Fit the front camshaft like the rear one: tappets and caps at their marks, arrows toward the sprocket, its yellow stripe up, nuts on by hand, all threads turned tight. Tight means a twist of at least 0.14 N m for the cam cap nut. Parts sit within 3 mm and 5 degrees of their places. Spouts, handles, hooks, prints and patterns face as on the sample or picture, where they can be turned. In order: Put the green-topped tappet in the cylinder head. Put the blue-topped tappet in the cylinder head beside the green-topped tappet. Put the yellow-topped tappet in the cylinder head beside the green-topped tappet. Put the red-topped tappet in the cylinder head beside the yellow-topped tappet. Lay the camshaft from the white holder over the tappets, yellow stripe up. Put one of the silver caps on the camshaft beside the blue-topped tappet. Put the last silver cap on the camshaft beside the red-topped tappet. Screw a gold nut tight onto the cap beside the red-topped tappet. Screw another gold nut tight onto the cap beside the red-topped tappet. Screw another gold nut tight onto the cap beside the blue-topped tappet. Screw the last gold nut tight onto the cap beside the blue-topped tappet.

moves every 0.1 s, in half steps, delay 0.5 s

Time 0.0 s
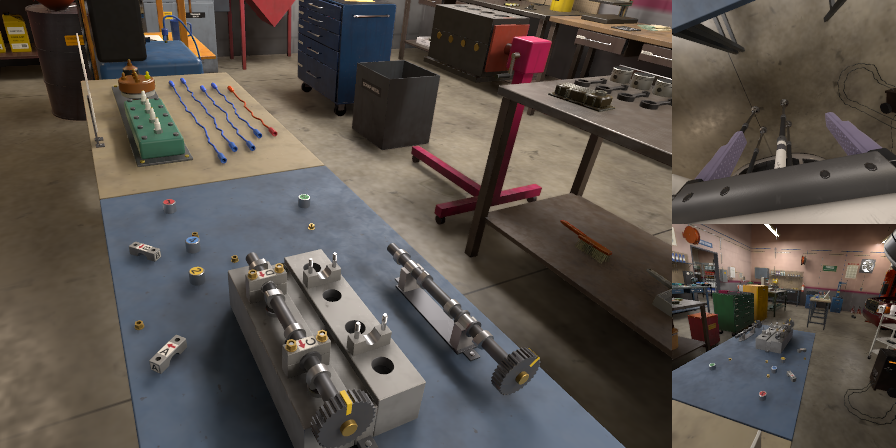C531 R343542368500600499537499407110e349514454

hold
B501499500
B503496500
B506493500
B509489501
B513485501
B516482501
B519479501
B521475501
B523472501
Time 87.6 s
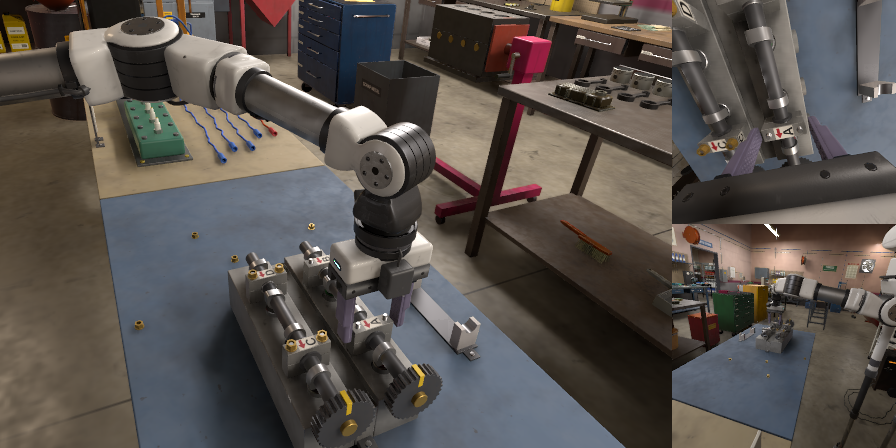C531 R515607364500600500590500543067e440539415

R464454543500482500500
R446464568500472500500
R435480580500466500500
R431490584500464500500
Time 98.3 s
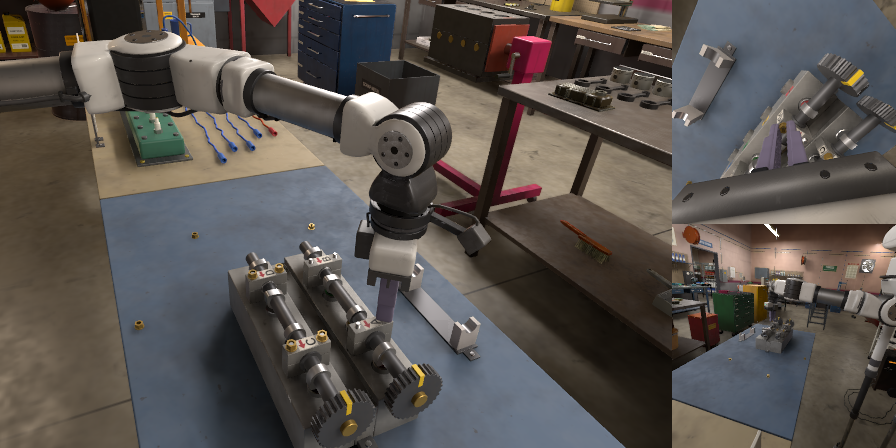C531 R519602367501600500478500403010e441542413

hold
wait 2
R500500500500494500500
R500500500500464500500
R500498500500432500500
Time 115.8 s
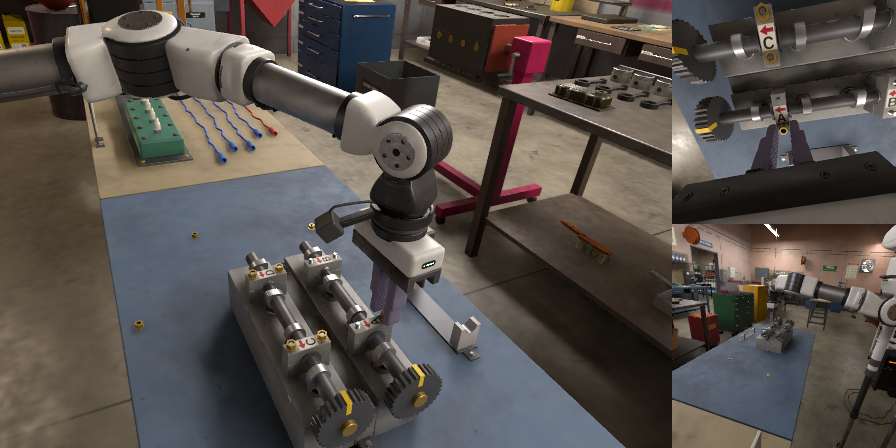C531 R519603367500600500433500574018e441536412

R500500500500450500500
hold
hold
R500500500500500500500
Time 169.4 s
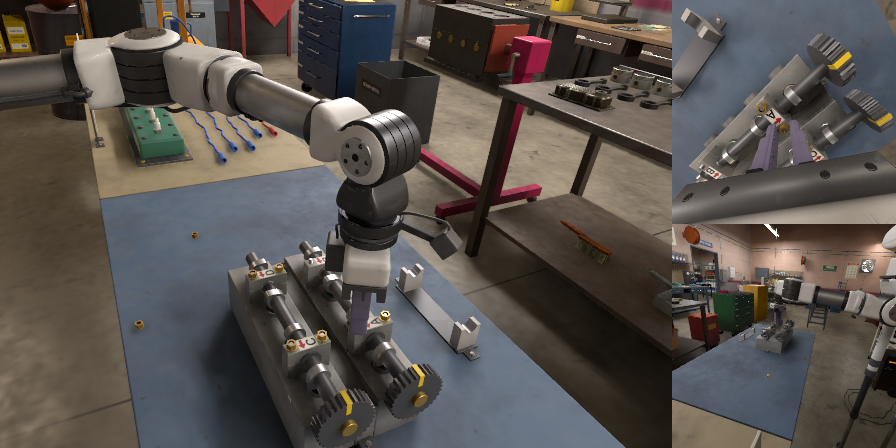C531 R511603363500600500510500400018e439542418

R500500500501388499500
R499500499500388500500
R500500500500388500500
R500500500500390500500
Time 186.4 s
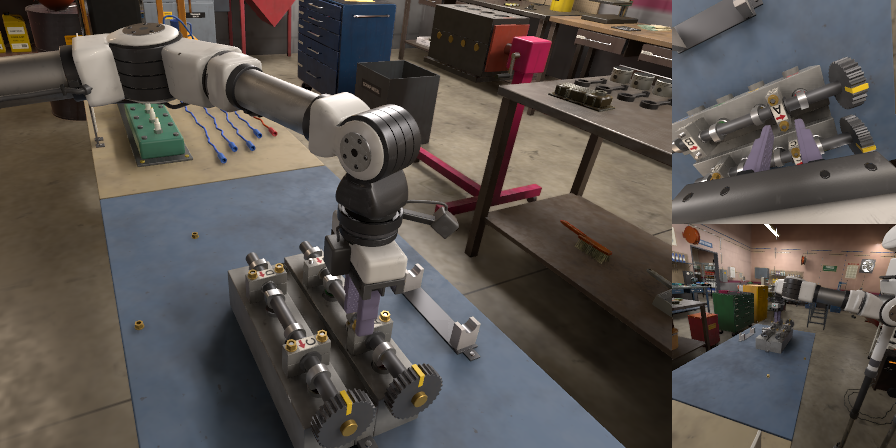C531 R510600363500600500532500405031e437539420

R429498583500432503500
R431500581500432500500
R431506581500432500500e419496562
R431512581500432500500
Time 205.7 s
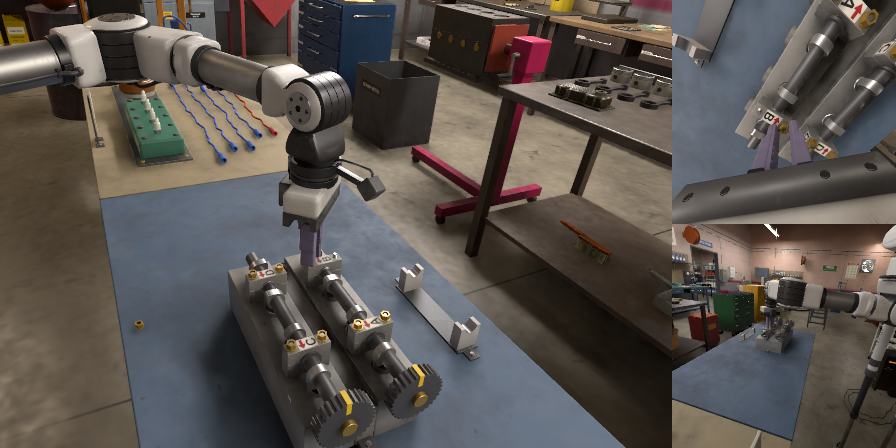C531 R495603396500600500472500404020e419543446

R500502500500394500500
R500500500500390500500
R500500500500388500500
R500500500500388500500
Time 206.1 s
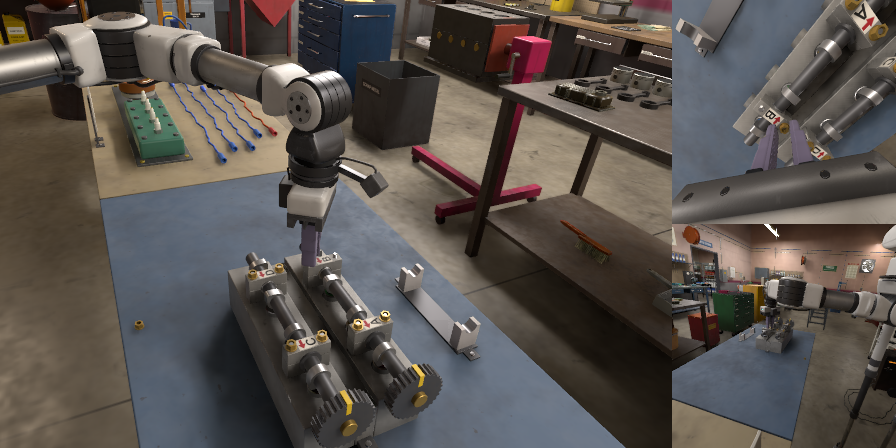C531 R495603395500600500498500400018e419543446

R500500500500388500500
R500500500500390500500
R500500500501390499500
R500500500501388499500
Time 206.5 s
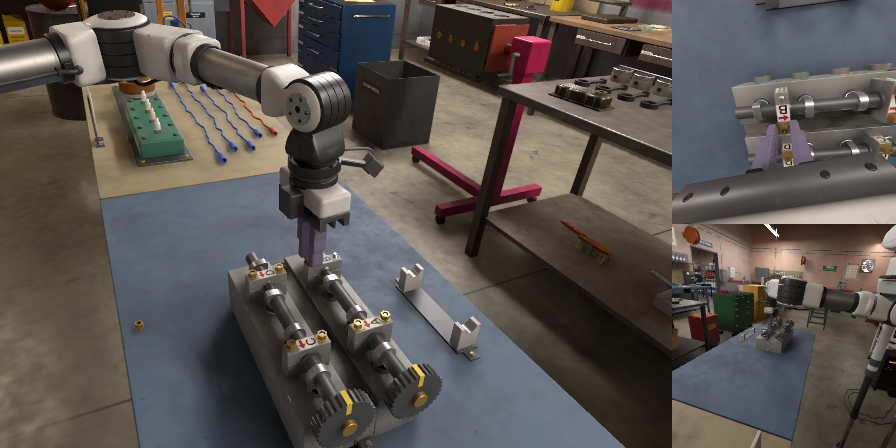C531 R495603395500600500571500430018e419542446

R500500500500388500500
R499502501500388500500
R500500500500388500500
R500500500501388499500e501498499
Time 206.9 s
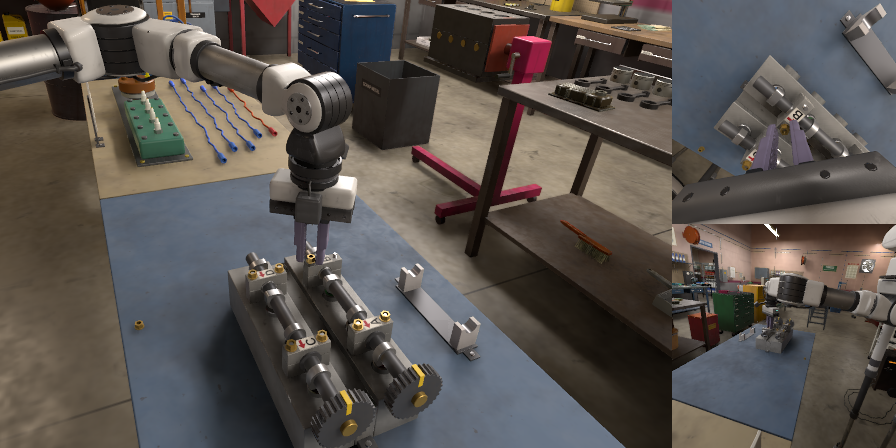C531 R495603395500600500600500505018e419540445

R500500500501390499500
R500500500500390500500
R500498500500388500500
R500500500501388499500
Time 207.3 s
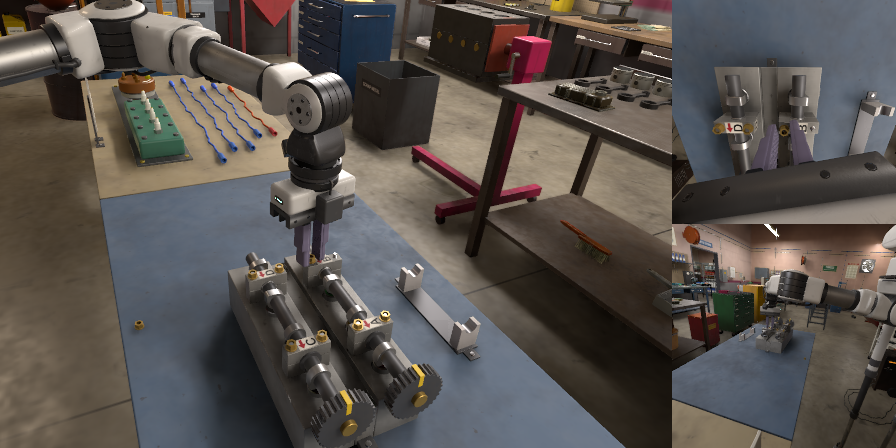C531 R495603395499600500562500578018e419537445

R500502500501388499500
R500500500500388500500
R500500500500390500500
R500500500501390499500
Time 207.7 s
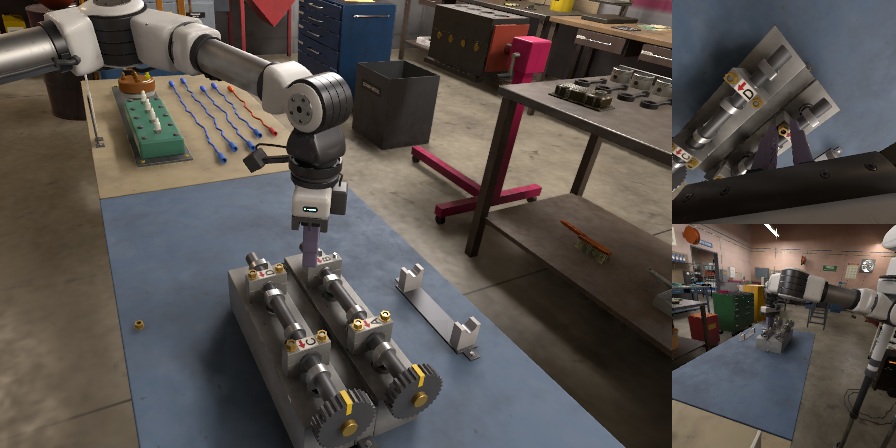C531 R495603395499600500484500599018e419536445

R500500500501390499500
R500500500500398500500
R500500500500414500500
R500498500500450500500
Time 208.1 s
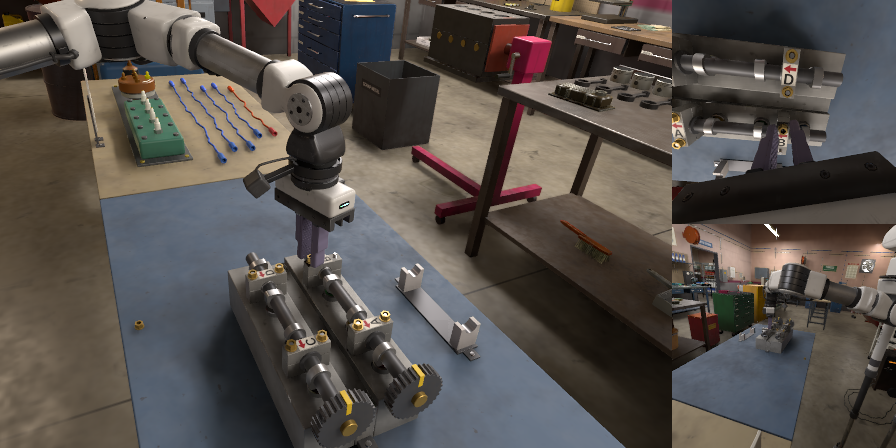C531 R495603395500600500416500555018e419533444

hold
R499500501500498500500
hold
hold
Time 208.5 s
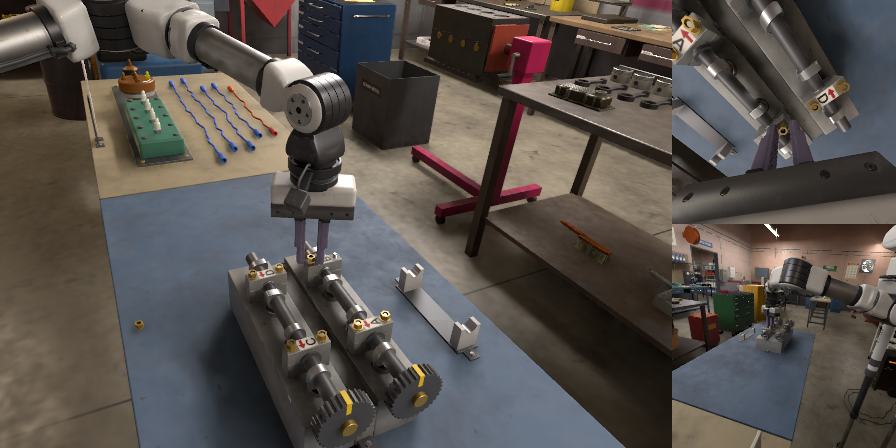C531 R495603395500600500401500483018e419529443

R500500500500500500483
hold
hold
hold
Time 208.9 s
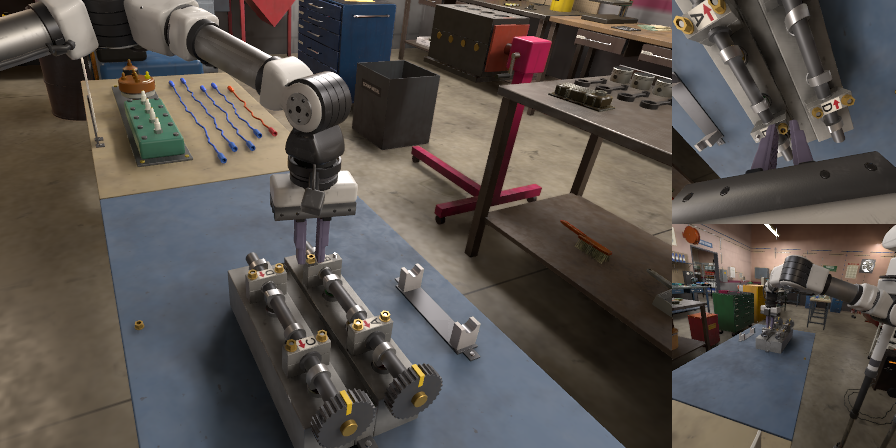C531 R495603395500600500403500476018e419529443

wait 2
R499502499500506500500
R499502499500536500500
R499502499499570501500
R499502499499594501500
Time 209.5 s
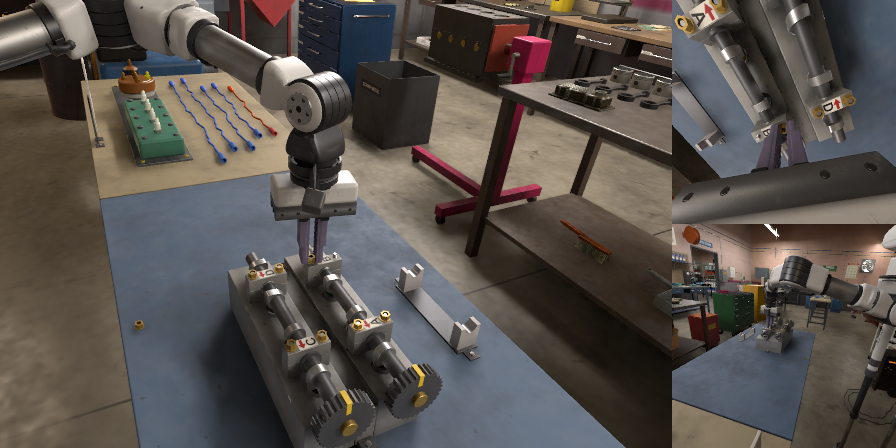C531 R495603396500600500403500476010e419529443

R499502499499606501500
R497502500499612501500
R497502500500614503500
R496502498500612503500
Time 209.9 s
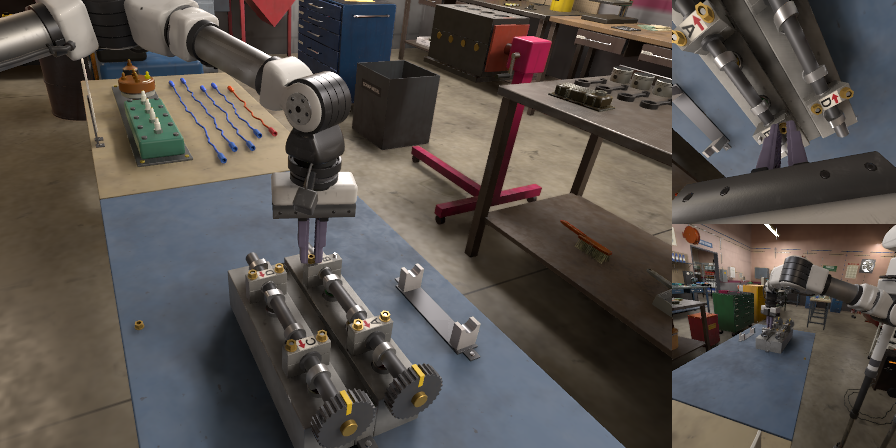C531 R495603396500600500400500502010e419530444

R496502498499612501500
R496502501500614503500
R496500501500614503500
R496500501500612503500
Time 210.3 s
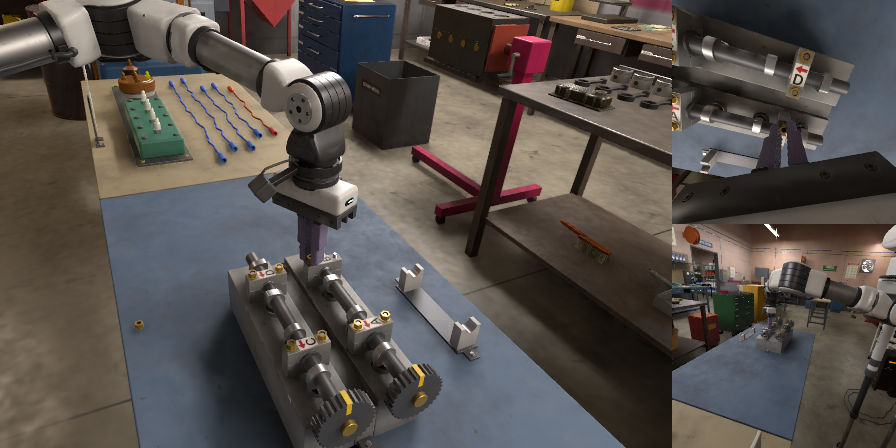C531 R495603395500600500432500574010e419533444

R496500501500612503500
R496502501500612503500
R496502504501612501500
R496500504501614501500
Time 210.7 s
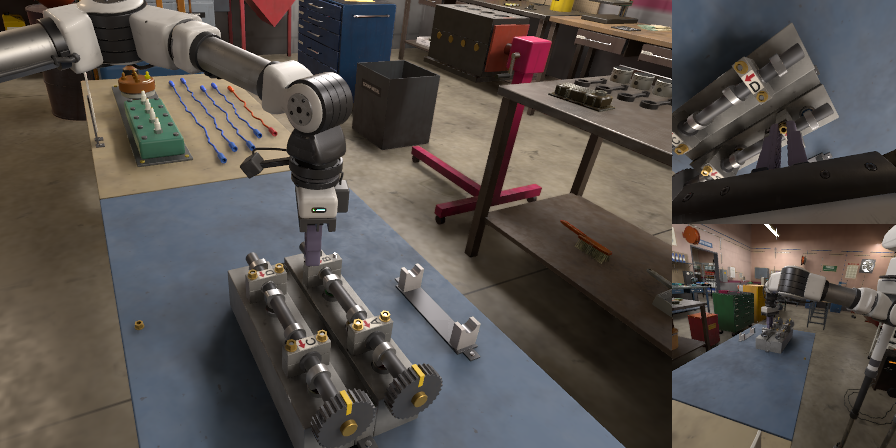C531 R496603395501600500509500600010e419536445

R496500504501614501500
R497500503501612501500
R498500504501612501500
R498500504501612501500
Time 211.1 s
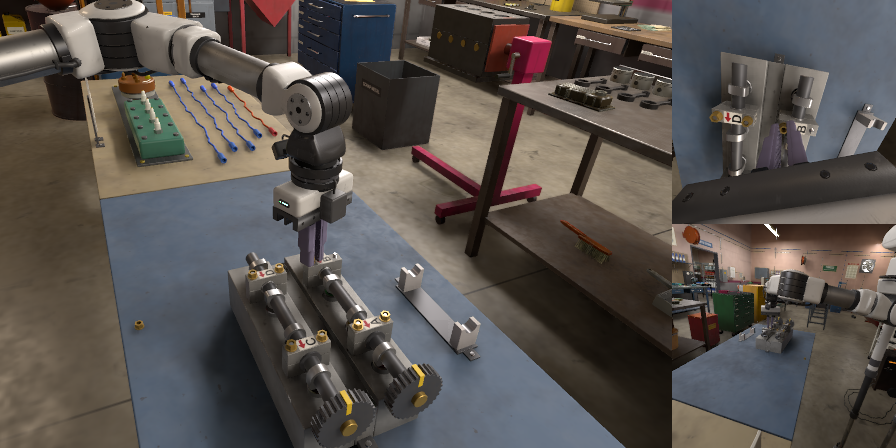C531 R495603395501600500580500560010e419538445

R498500504501612501500
R498500504501614501500
R500500503501614501500
R501500504501612501500
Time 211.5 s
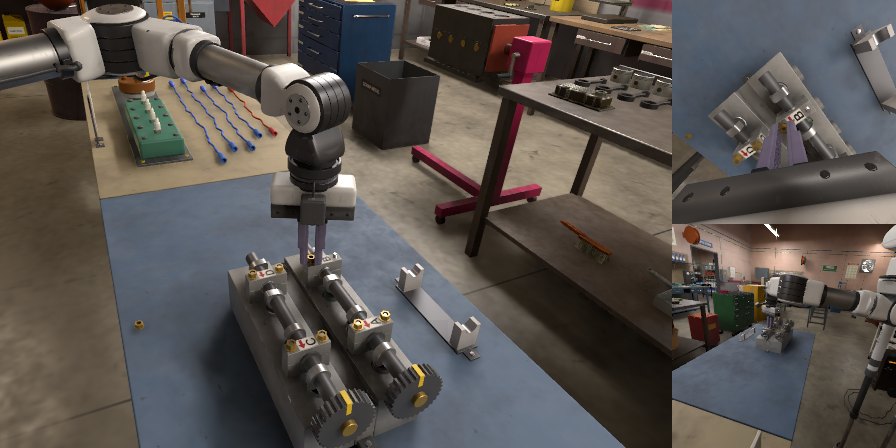C531 R495603395501600499598499481010e419540446

R501500504500610500500
R500500503500602500500
R501500501501586501500
R501500501500550500500
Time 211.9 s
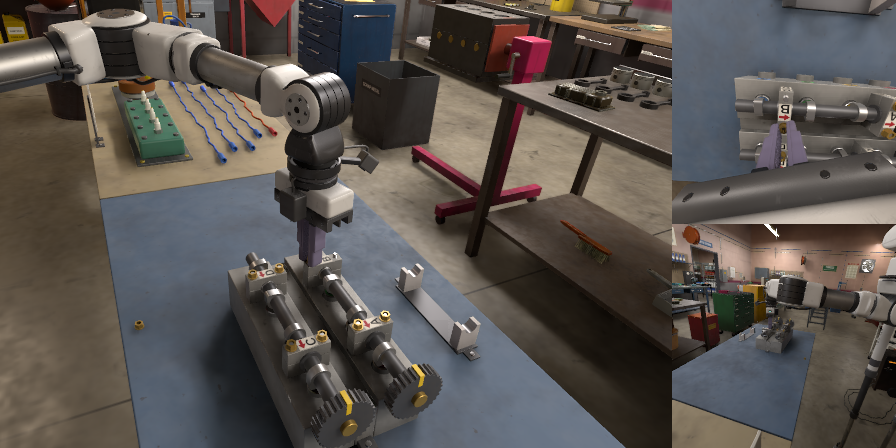C531 R495603395500600500551499414010e419542446

R501500501500518500500
hold
hold
R501500501501498499510
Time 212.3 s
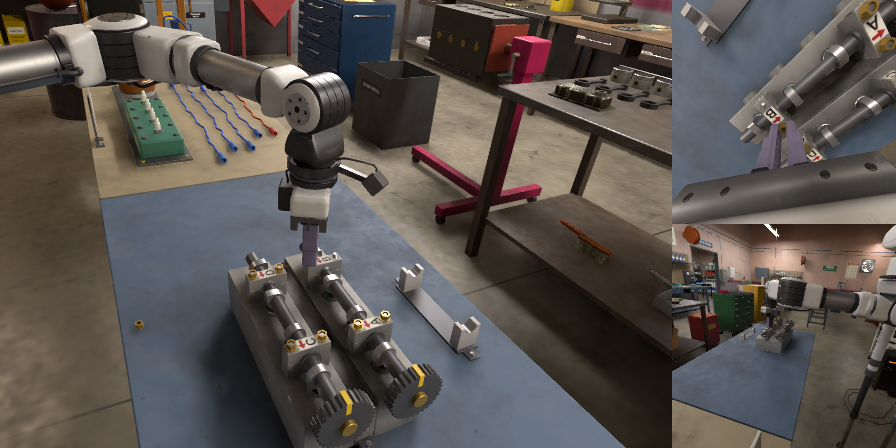C531 R495603395500600500480500402010e419543446

R501500501501498499508
hold
hold
R501500499500494500500
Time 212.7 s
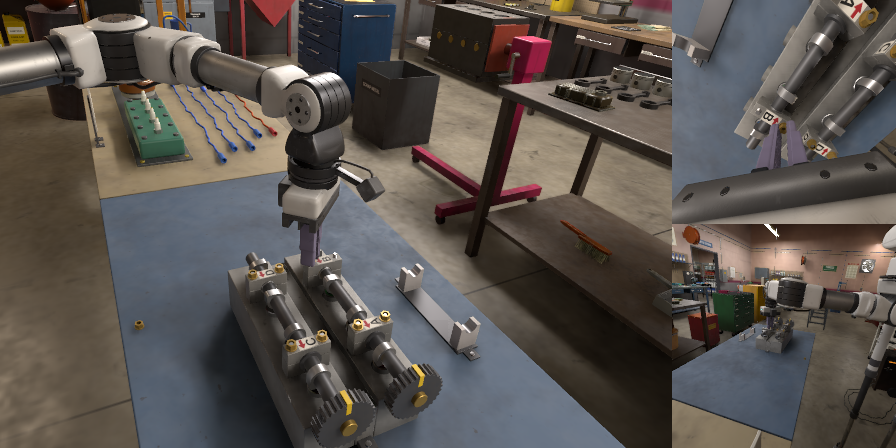C531 R495603395500600500472499404010e419543446

R500500497500464500500
R499500499500432500500
R500500500500408500500e500502500
R500500500500394500500
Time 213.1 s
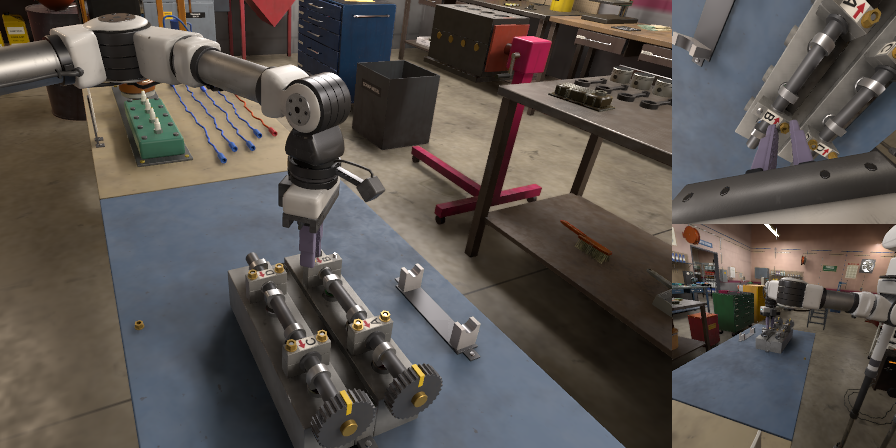C531 R495603396500600500472500404018e419543446

R500500500500390500500
R500500500501388499500
R500500500501388499500
R500500500500388500500
